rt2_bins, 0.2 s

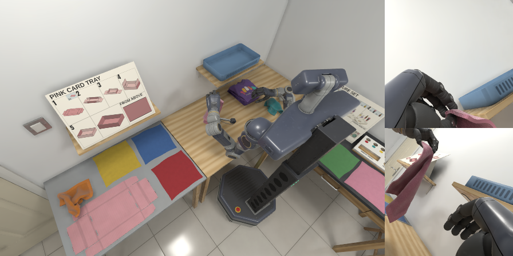R 409 -184 202, 32 70 -64, 27 58 77, 47, tips 15 16 125, 21 78 126, 4 78 126, -13 78 122, -27 80 109. L 423 189 402, 67 -54 -52, -48 22 -85, 2, tips 14 -43 121, 21 -60 125, 4 -60 125, -13 -56 122, -28 -57 109. Base. Camera -188 747 1225, 49 -32 -81, -52 -85 2

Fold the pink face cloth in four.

0 128 128 128 128 128 128 130 128 128 128 128 128 128 128 128 128 128 128 128 128 128 128 128 128 128 128 128 128 255 128 128 128 128 128 128 128 128 128 128 128 128 128 128 128 128 128 128
